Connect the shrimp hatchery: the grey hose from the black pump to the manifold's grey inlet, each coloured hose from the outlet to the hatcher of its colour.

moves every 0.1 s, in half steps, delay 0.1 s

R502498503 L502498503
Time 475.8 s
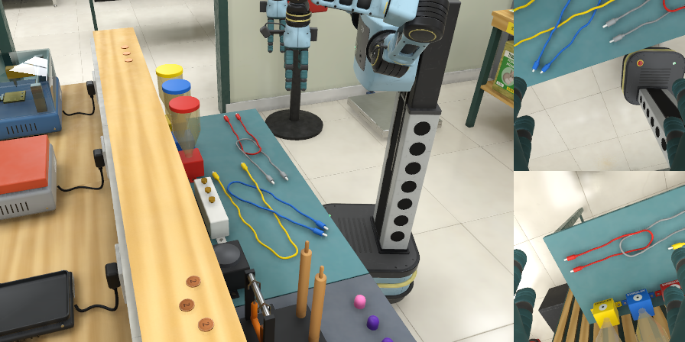C535 R517640635500600500499500400112t519434631i519566631m481566631r481434631e545599704 L526631551500600500502500600112t519566631i519434631m481434631r481566631e601592543

B500502501
B501506502
R503500500 B502512504
B503519507
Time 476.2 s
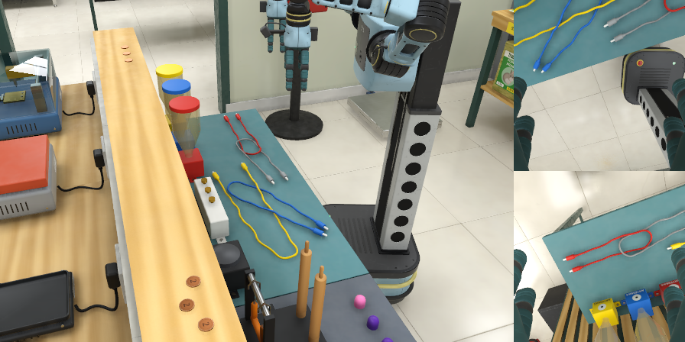C535 R517640633500600500499500400112t519434631i519566631m481566631r481434631e544599702 L527631549500600500501500600112t519566631i519434631m481434631r481566631e601592541

B504526510
B504532512
B505537514
B506543516
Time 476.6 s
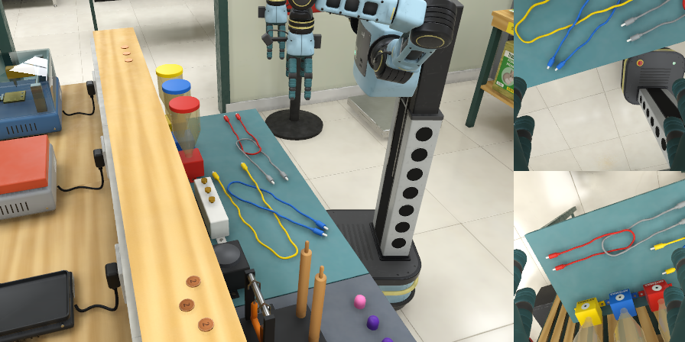C535 R515640616500600500502500400112t519434631i519566631m481566631r481434631e541599687 L528631533500600500498500600112t519566631i519434631m481434631r481566631e603592528

B506548517
L502500499 B506552519
B507555521
B508558522
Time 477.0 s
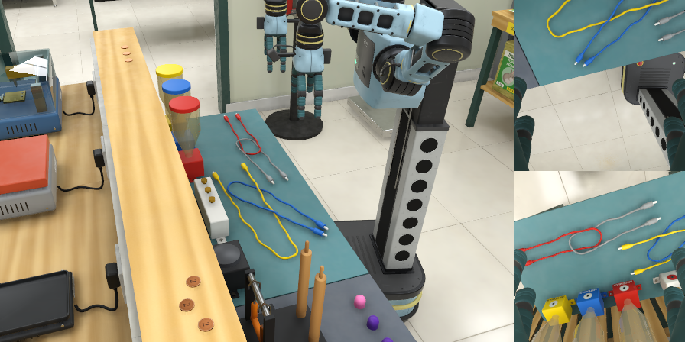C535 R515640586500600500509500400112t519434631i519566631m481566631r481434631e537599662 L533631504500600500492500600112t519566631i519434631m481434631r481566631e607592506

B508561522
B508563523
B508565524
B508565524
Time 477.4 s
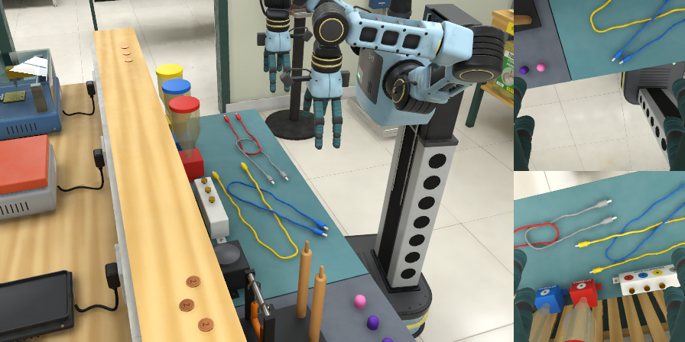C535 R515640557500600500514500401112t519434631i519566631m481566631r481434631e533599631 L538632476500600500486500599112t519566631i519434631m481434631r481566631e613592480

B508565524
B508564524
B508563524
B508561523
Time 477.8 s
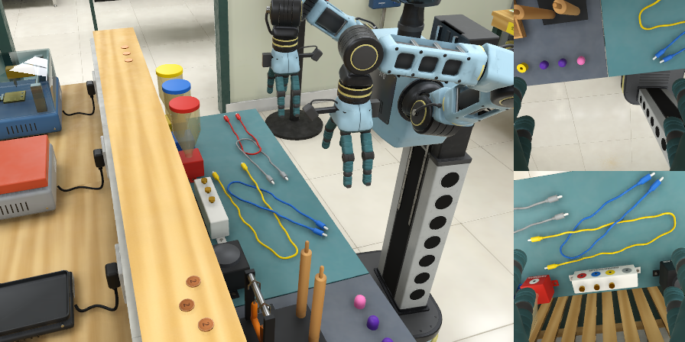C535 R519640524500600500521500402112t519434631i519566631m481566631r481434631e531599598 L547632444500600500479500598112t519566631i519434631m481434631r481566631e622592454

B508558522
B507555520
B507551519
B506547517
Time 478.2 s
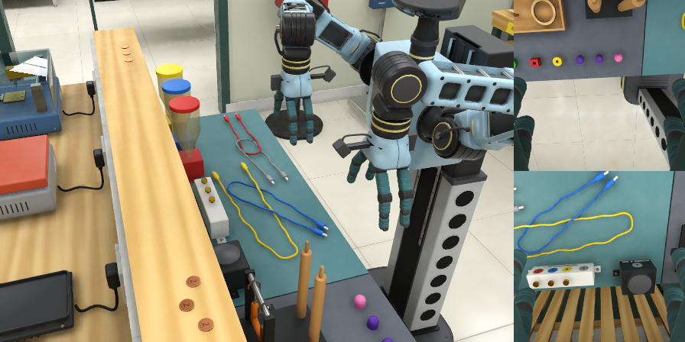C535 R524640495500600501527501404112t519434631i519566631m481566631r481434631e531599570 L557632417500600500473500596112t519566631i519434631m481434631r481566631e630591432

B506541515
B505536513
B504530511
B503525509
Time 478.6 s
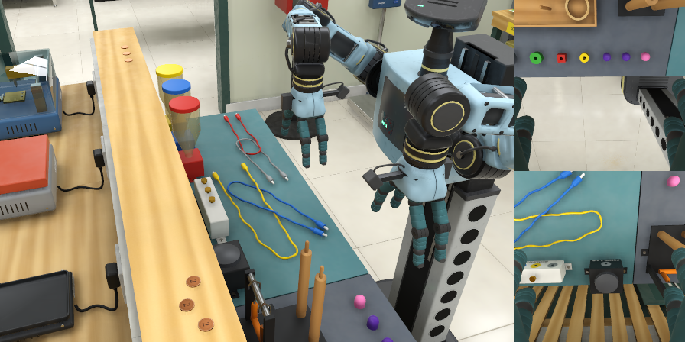C535 R528640476500600501531501405112t519434631i519566631m481566631r481434631e532599552 L564632400500600500469500595112t519566631i519434631m481434631r481566631e637591417

B502518507
B502512505
hold
hold
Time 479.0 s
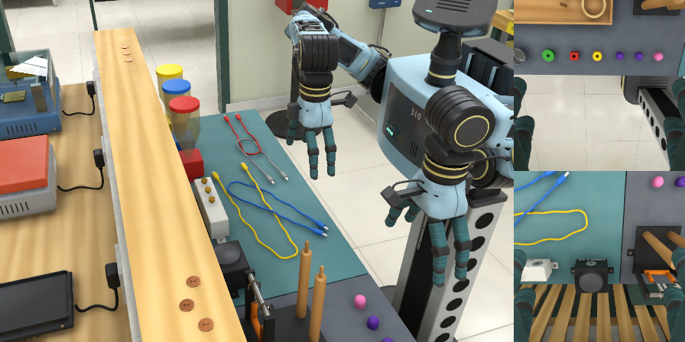C535 R530640469500600501532501405112t519434631i519566631m481566631r481434631e533599545 L567632393500600500468500595112t519566631i519434631m481434631r481566631e640591412

hold
hold
hold
hold
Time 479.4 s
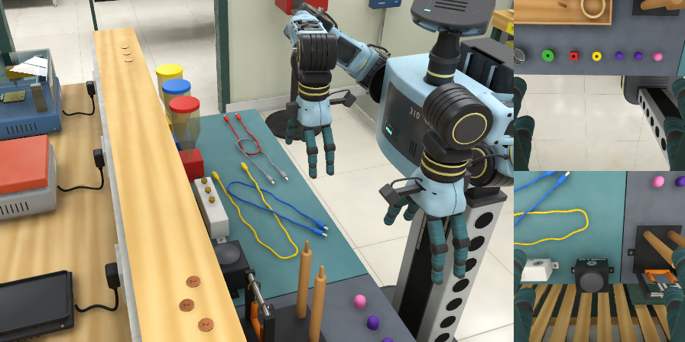C535 R529640470500600500532500405112t519434631i519566631m481566631r481434631e533599545 L566631394500600500468500595112t519566631i519434631m481434631r481566631e639592412

hold
hold
hold
hold
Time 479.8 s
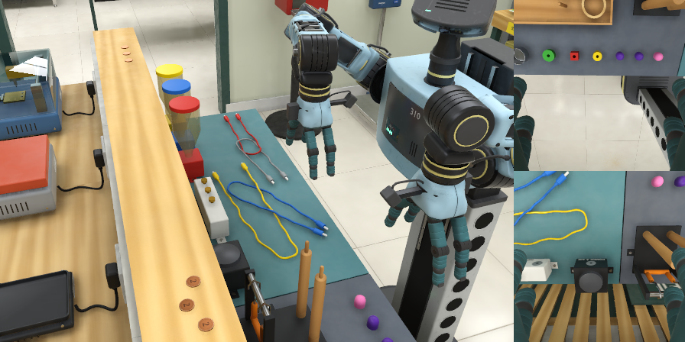C535 R529640470500600500532500405112t519434631i519566631m481566631r481434631e533599545 L566631394500600500468500595112t519566631i519434631m481434631r481566631e639592412

hold
hold
hold
hold
hold
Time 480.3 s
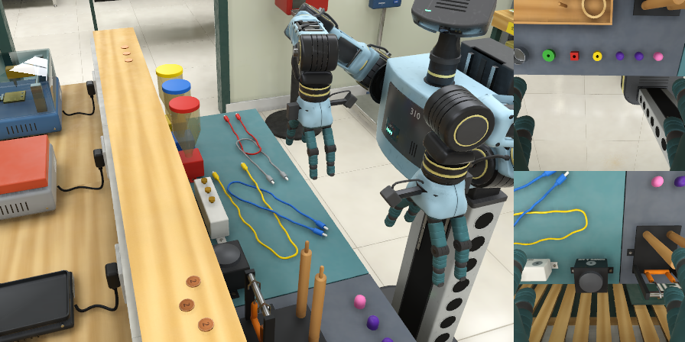C535 R529640470500600500532500405112t519434631i519566631m481566631r481434631e533599545 L566632394500600500468500595112t519566631i519434631m481434631r481566631e639592412

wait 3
R500510520500492500500t500511500i500490500m500490500r500510500
R496524540500482500500t500512500i500488500m500488500r500512500
R491544566500468500500t500511500i500489500m500489500r500511500
R486560589500456500500t500510499i500490499m500490499r500510499
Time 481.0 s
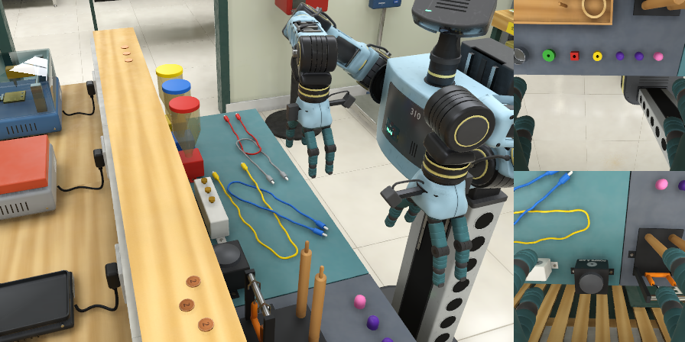C535 R529643474500600500539500408093t519446631i519555632m481555632r481445632e530600550 L567632394500600500468500595112t519566631i519434631m481434631r481566631e639592412

R482576612500446500500t500511498i500489499m500489499r500511499e451532610
R480588626500440500500t500511493i500489496m500489496r500511496e454542624
R480594636500434500500t500515485i500488488m500488488r500512488e463548633
R477596640500432500500t500516483i500483482m500483482r500517482e471558634
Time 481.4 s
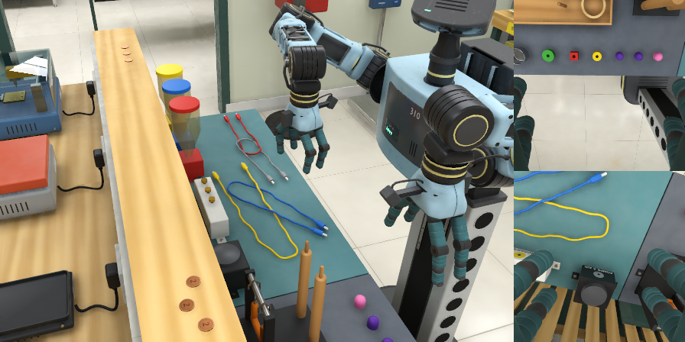C535 R525655491500600499565500424065t519461624i519542628m481542628r481458628e522606568 L566632394500600500468500595112t519566631i519434631m481434631r481566631e639592412

R477596640503430500500i500485484m500485484r500515484e483562633
R476598638503432500500t500506498i500487496m500487496r500513496e494566632
R475598636503432500500t500502498i500497496m500497496r500503496e508568630
R475598636502432499500t500508496i500488495m500488495r500512495e522566630
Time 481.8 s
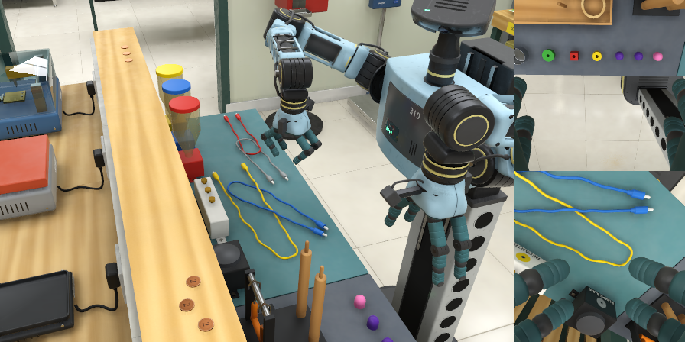C535 R521670512499600499588500452038t519472614i519527615m481527615r481473615e521615589 L566631394500600500468500595112t519566631i519434631m481434631r481566631e639592412

R472598636502430499500t500517488i500476484m500476484r500524484
R474598635503430500500t500503499i500496497m500496497r500504497
R473598633501430502500t500492503i500510502m500510502r500490502
R473598633501430502500
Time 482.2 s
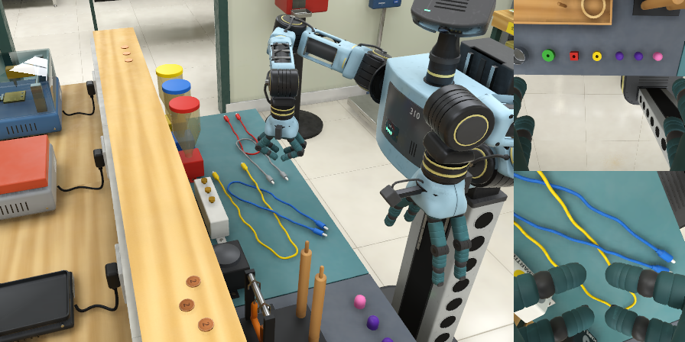C535 R517686532500600499599500487022t519479610i519517609m481517609r481483609e527626609 L566631394500600500468500595112t519566631i519434631m481434631r481566631e639592412

R473598630501432502500
R475596629503432500500
R476590621503436500500
R477580608503442500500
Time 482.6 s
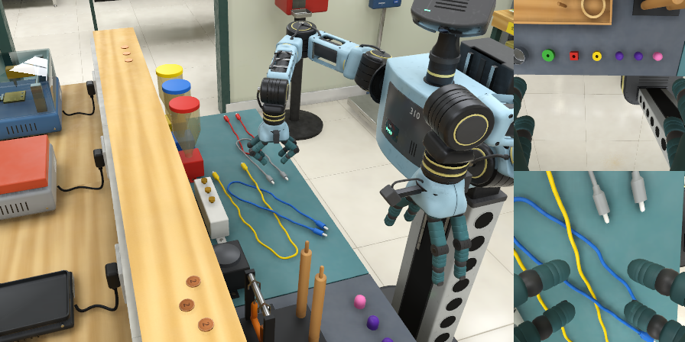C535 R513700552501600499597500523039t519472612i519527612m481527612r481473612e538635623 L566631394500600500468500595112t519566631i519434631m481434631r481566631e639592412

R482566587501454502500
R486550567502466503500
R493530542502478503500
hold
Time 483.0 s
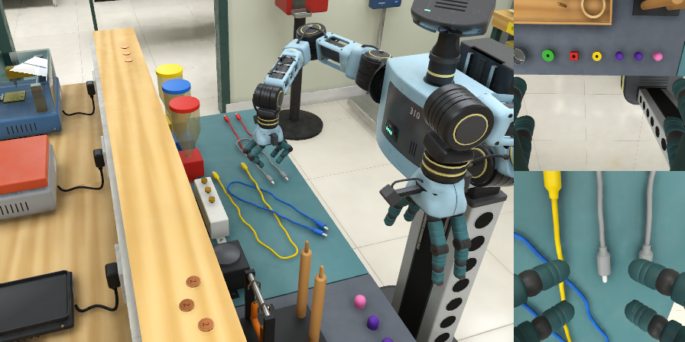C535 R510709563500600499590500544039t519472612i519527612m481527612r481473612e546638629 L566631394500600500468500595112t519566631i519434631m481434631r481566631e639592412

hold
R500502503
hold
hold
R503518500t500503498i500497498m500497498r500503498
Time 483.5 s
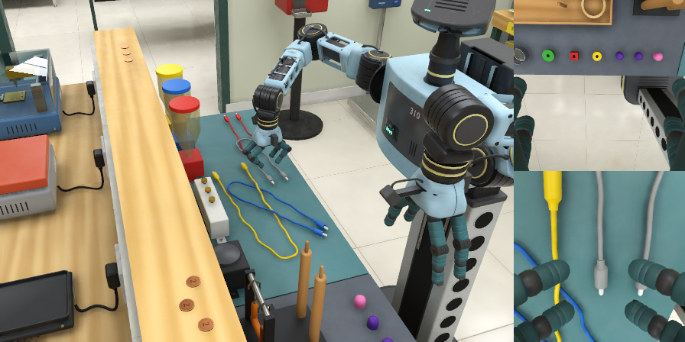C535 R510710564500600500589500546039t519472612i519527612m481527612r481473612e546638629 L566631394500600500468500595112t519566631i519434631m481434631r481566631e639592412

R503536500
R504558499499500498500t500503498i500497498m500497498
R504566499t500503498i500497498m500497498r500503498
R506564501t500503499i500497499m500497499r500503499e481506487
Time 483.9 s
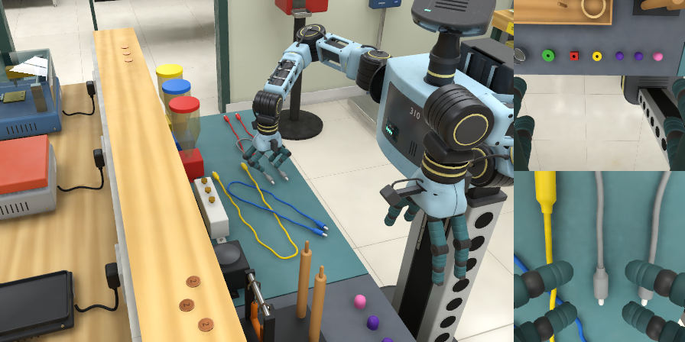C535 R510719564501600500589500546031t519476609i519524610m481524610r481476610e545639628 L566631394500600500468500595112t519566631i519434631m481434631r481566631e639592412

R506556501500498500500i500497499m500497499r500503499
R506542501t500503499i500497498m500497498r500503498
R503530500t500506497i500492495m500492495r500508495
R503518500t500500501i500499500m500499500r500501500
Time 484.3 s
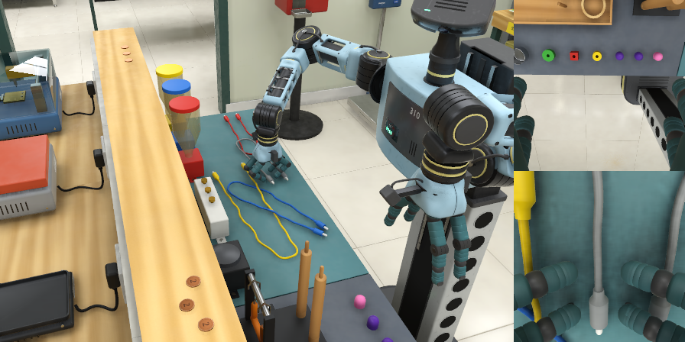C535 R511725564501600500589499546021t519481607i519519607m481519607r481481607e543640627 L566631394500600500468500595112t519566631i519434631m481434631r481566631e639592412

Rt500499501
Rt500496502
Rt500496502i500503502m500503502r500497502
Rt500496503
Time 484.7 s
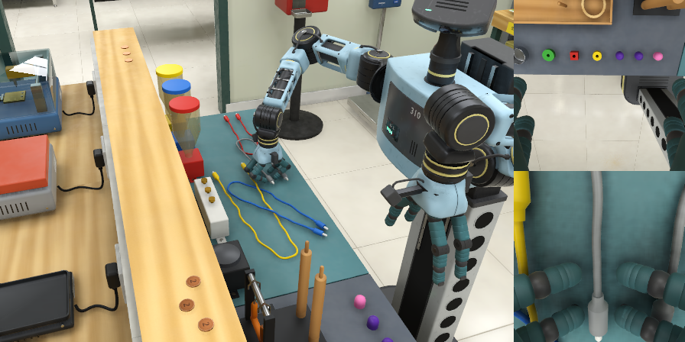C535 R511725564500600500589500546023t519480608i519519607m481519607r481481607e542640627 L566631394500600500468500595112t519566631i519434631m481434631r481566631e639592412

Rt500496503i500504503m500504503r500496503
Rt500502502i500498502m500498502r500503502
Rt500503502i500497502m500497502
Rt500504501i500496501m500496501r500504501
Rt500504501i500496501m500496501r500504501
Rt500504501i500496501m500496501r500504501
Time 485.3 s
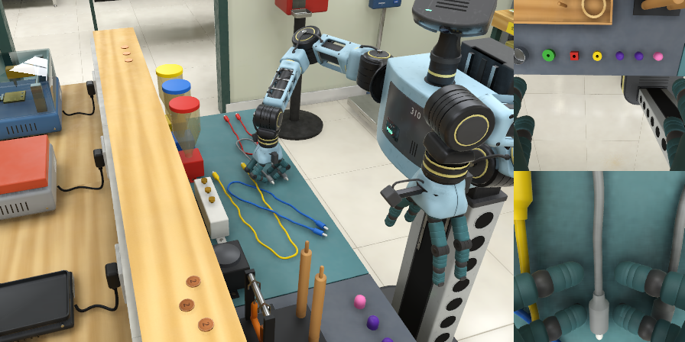C535 R510725564500600500589500546017t519484608i519516608m481516608r481484608e542640627 L567632394500600500468500595112t519566631i519434631m481434631r481566631e639592412

Rt500504501i500496501m500496501r500504501
Rt500504501i500496501m500500501r500500501
Rt500504501i500496501
Rt500505500i500496500
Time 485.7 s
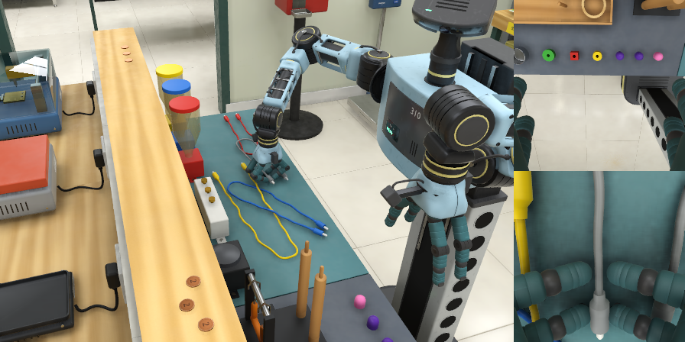C535 R510725564500600500589500546007t519489609i519512608m481514609r481486609e542640627 L567632394500600500468500595112t519566631i519434631m481434631r481566631e639592412

Rt500504501i500496501
Rt500504501i500496501m500501501
Rt500502499i500496498m500496498r500504498
Rt500509493i500486489m500485490r500515490
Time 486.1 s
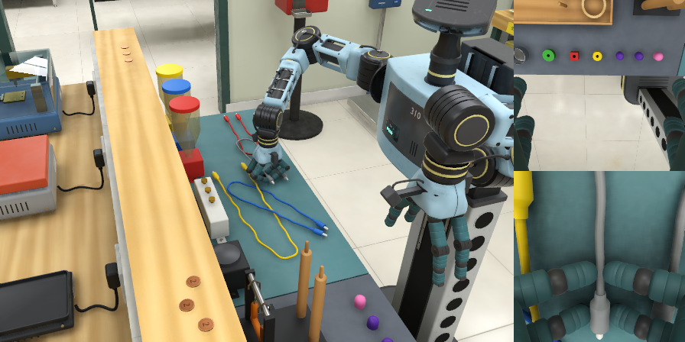C535 R510725564500600500589500546002t519491609i519510609m481515609r481486609e542640626 L567632394500600500468500595112t519566631i519434631m481434631r481566631e639592412

Rt500514486i500479479m500478480r500522480
R502504503t500515485i500478477m500478478r500522478
R502492503t500515486r500521479
R502476503i500479479
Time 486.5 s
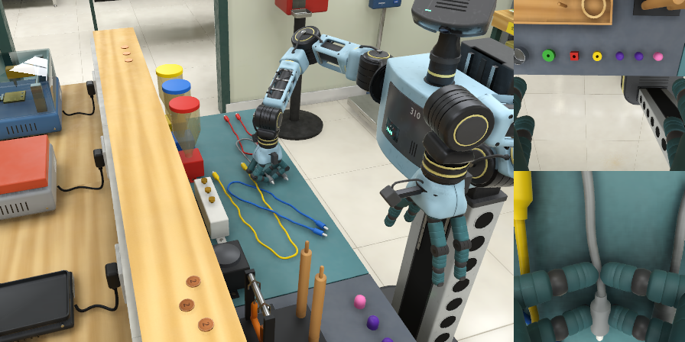C535 R510726564500600500589500546000t519492607i519508607m481512607r481489607e542640626 L566631394500600500468500595112t519566631i519434631m481434631r481566631e639592412

R502450499500504500500
R501428492500510500500
R501420470500532500500
R497424445500558500500
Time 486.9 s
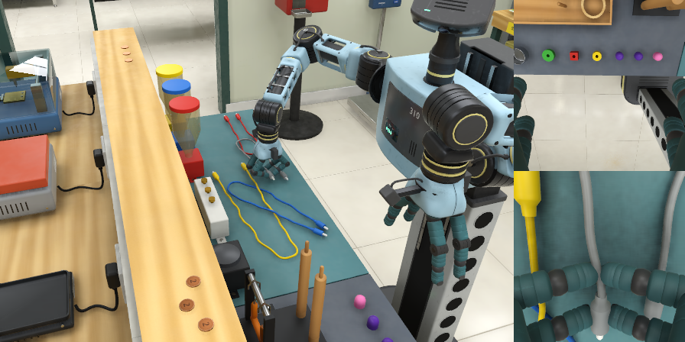C535 R510718563500600500590500544000t519492607i519508607m481512607r481489607e544639628 L566631394500600500468500595112t519566631i519434631m481434631r481566631e639592412

R496446419500584500500
R495470400500602500500e424482432
R495488387499610498500e416484418
R495494383500614500500e416486408
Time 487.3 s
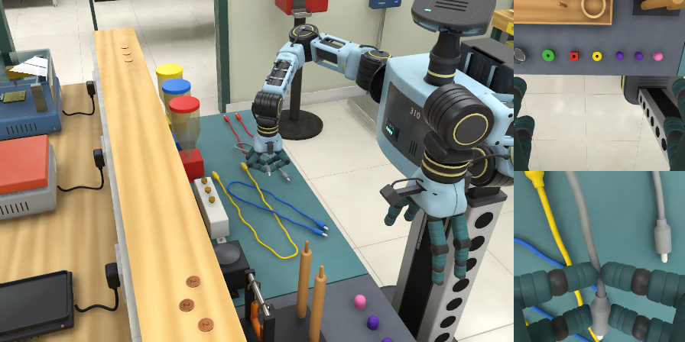C535 R510710551500600500600500502000t519492607i519508607m481512607r481489607e534636619 L566631394500600500468500595112t519566631i519434631m481434631r481566631e639592412

R495498377499616498500e422492399
R494498376498618501500e429496391
R492500373498618501500e436504384
R489502372498616501500e446506384
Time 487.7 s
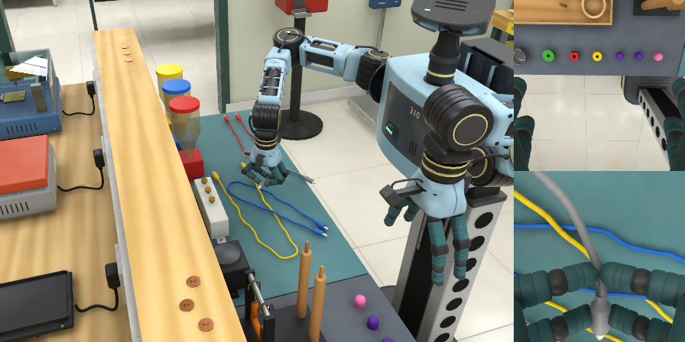C535 R508710530500600501578500438000t519492607i519508607m481512607r481489607e522635603 L566631394500600500468500595112t519566631i519434631m481434631r481566631e639592412

R482516380497606500500e455516382
R474532393497590500500e467520393
R468546422497562500500
R469548451498536501500
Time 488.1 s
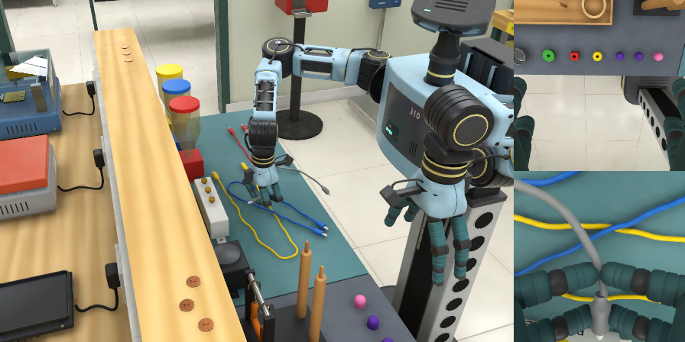C535 R505713514501600501542500409000t519492607i519508608m481512607r481489607e516638585 L566632394500600500468500595112t519566631i519434631m481434631r481566631e639592412

R478536479
R488520494
hold
R500502503498502501500
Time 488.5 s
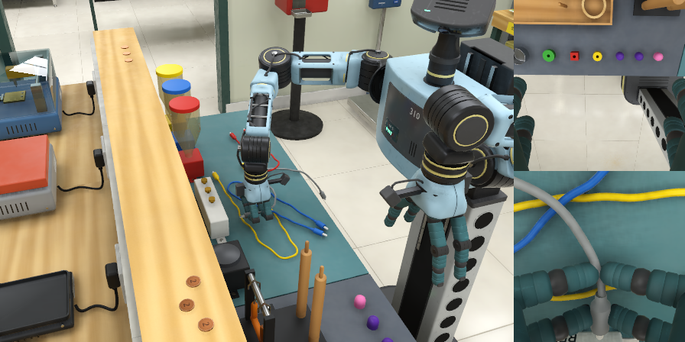C535 R502718510501600500532500405000t519492607i519508608m481512607r481489607e515640581 L566631394500600500468500595112t519566631i519434631m481434631r481566631e640592412

hold
hold
hold
hold
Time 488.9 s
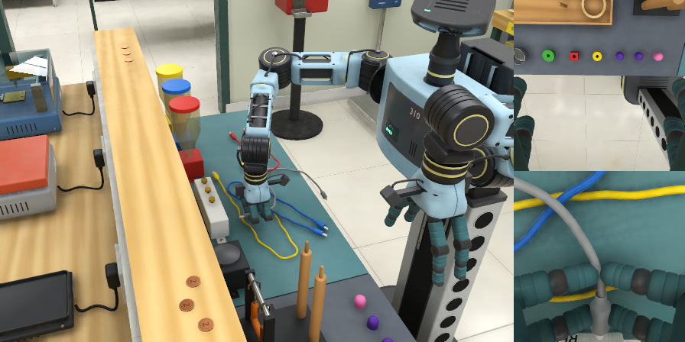C535 R502718510500600500531500405000t519492607i519508608m481512607r481489607e515640582 L566631394500600500468500595112t519566631i519434631m481434631r481566631e639592412

Ri500479478
R498500501
R480500497500496503500
R461500494499494506500
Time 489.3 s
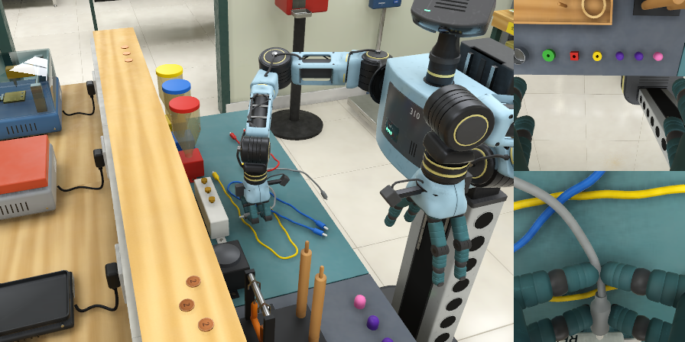C535 R501719510500600500532500405000t519492607i519508608m481512607r481489607e515640581 L566631394500600500468500595112t519566631i519434631m481434631r481566631e639592412

R454500491
R459500490
R467500492
R473498493
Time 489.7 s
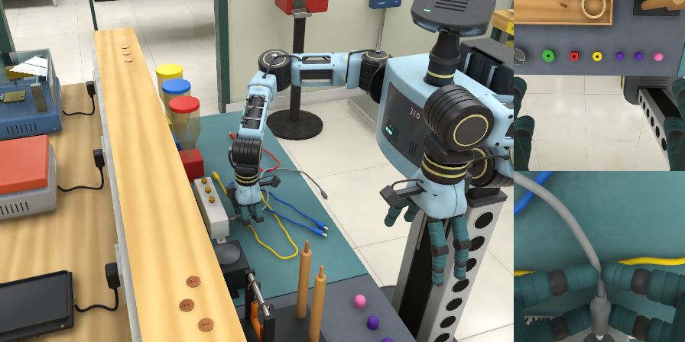C535 R494719508498600499534500406000t519492607i519508608m481512607r481489607e515641579 L566632394500600500468500595112t519566631i519434631m481434631r481566631e639592412

R475498493
R476498495
R476500495
R473500493
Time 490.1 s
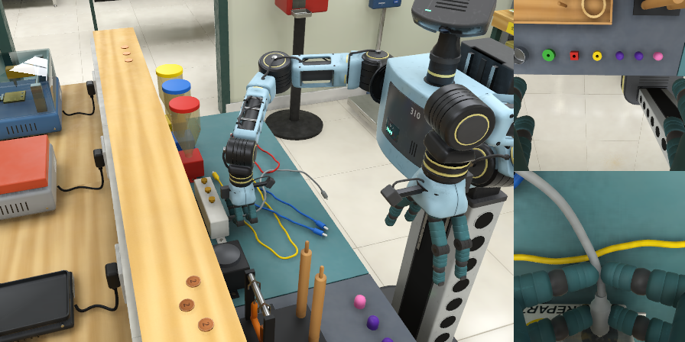C535 R491719507498600499534500406000t519492607i519508608m481512607r481489607e515642577 L567631394500600500468500595112t519566631i519434631m481434631r481566631e639592412

R471500491
R469500491
hold
R476500495m500479480
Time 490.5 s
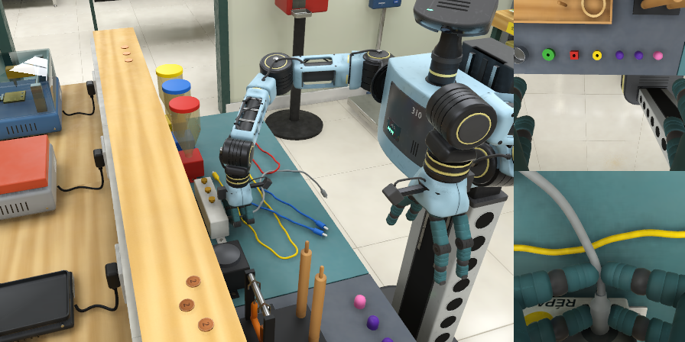C535 R490719506498600499534500406000t519492607i519508608m481512607r481489607e515642575 L567631395500600500468500595112t519566631i519434631m481434631r481566631e639592412

hold
hold
hold
hold
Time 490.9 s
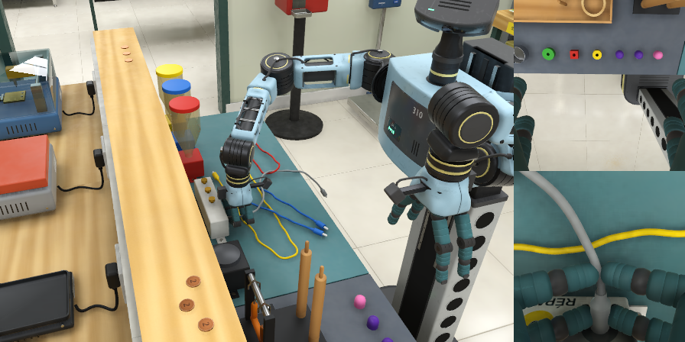C535 R490719506497600499534500406000t519492607i519508608m481512607r481489607e515642575 L568631395500600500468500595112t519566631i519434631m481434631r481566631e639592412

hold
R489500498
R498500501
R504500502500500497500e500492503
R508500504
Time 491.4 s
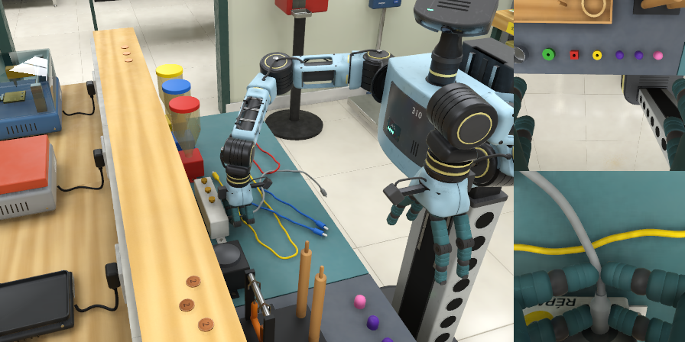C535 R490719506497600499534500406000t519492607i519508608m481512607r481489607e515642576 L567631394500600500468500595112t519566631i519434631m481434631r481566631e639592412

hold
hold
hold
hold
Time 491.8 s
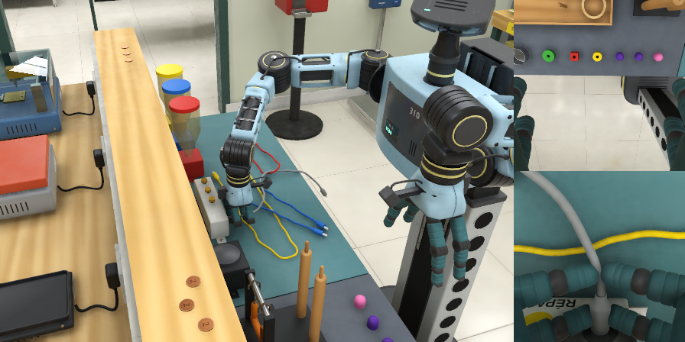C535 R490719507498600499534500406000t519492607i519508608m481512607r481489607e515641577 L566632394500600500468500595112t519566631i519434631m481434631r481566631e639591412

hold
R502498503500500500500
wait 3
R504498502e501514502 L502498503
Re505544506
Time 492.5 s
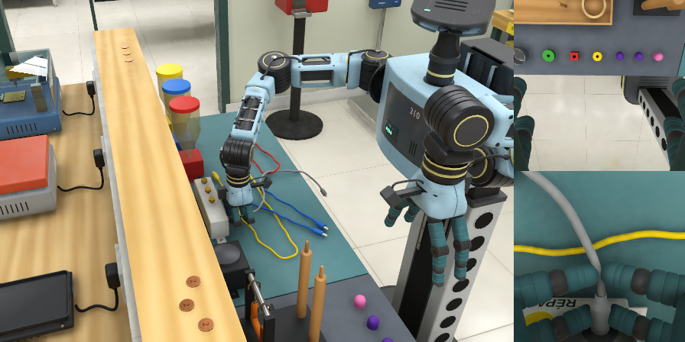C535 R490718507498600499534500406000t519492607i519508608m481512607r481489607e515641577 L566632394500600500468500595112t519566631i519434631m481434631r481566631e640592412

Re511574512
Re518596512
Re524604505
Re530608498
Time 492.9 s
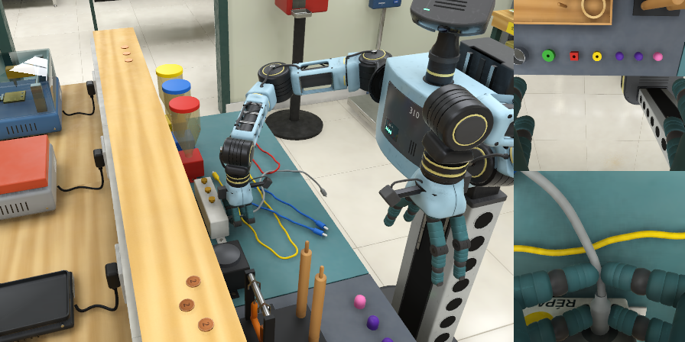C535 R490718506498600499534500406000t519492607i519508608m481512607r481489607e517653579 L566631394500600500468500595112t519566631i519434631m481434631r481566631e640591412

Re538610487
Re544608478
Re549604469
Re555598460
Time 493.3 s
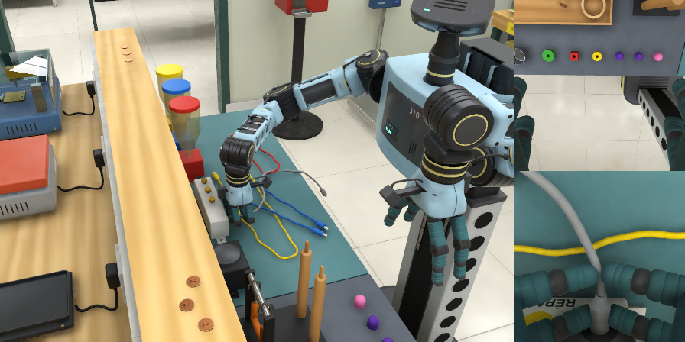C535 R490718506498600499534499406000t519492607i519508608m481512607r481489607e523670577 L566631394500600500468500595112t519566631i519434631m481434631r481566631e640592412

Re560592449
Re564584442
R504502505t500513489i500481480m500480482r500519482e556566445
R506502505t500502497i500492492m500490493r500509493
